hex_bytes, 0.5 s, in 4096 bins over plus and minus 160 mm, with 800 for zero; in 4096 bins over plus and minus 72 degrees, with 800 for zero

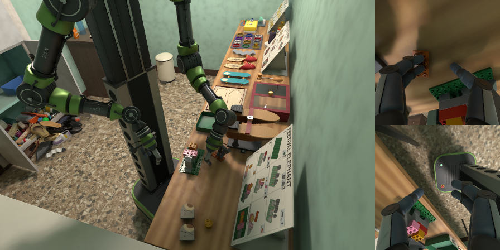R -224 777 662, 0 100 0, -74 0 67, 54, tips 0 -36 145, 12 35 146, -12 35 147. L 69 847 697, 2 100 2, -75 3 -66, 51, tips 0 34 145, 12 -34 146, -12 -33 146. Base. Camera 869, -5 66 75, 100 8 0

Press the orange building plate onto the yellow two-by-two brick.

8008008008008008009348008008008008008008008008007F88357FE8008008009CB800800800800817802800800800800800800
